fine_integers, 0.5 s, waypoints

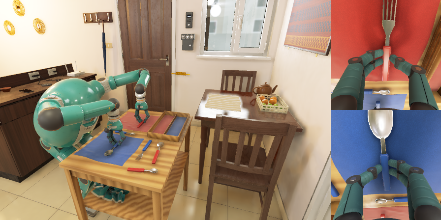R 431 -153 782, -1 -1 -100, -100 2 1, 13, tips 0 -17 145, 12 13 146, -12 14 146. L 459 141 788, 1 0 -100, 100 -3 1, 13, tips 0 17 145, 12 -13 146, -12 -13 146. Base. Camera 969 -906 1356, -28 88 -39, 95 30 -1
43128,-15309,78229,21934,-22297,-100,1272,0,-1652,14490,1151,1295,14635,-1151,1366,14611,45889,14078,78799,22451,21888,119,1263,0,1656,14481,1152,-1318,14635,-1151,-1315,14636,0,0,0

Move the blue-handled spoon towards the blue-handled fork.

43127,-15235,77885,21978,-22249,-111,0,0,-1251,14390,1151,995,14535,-1152,1066,14511,45891,13895,78410,22339,21959,117,13,0,1256,14381,1152,-1019,14535,-1151,-1015,14536,12,12,0
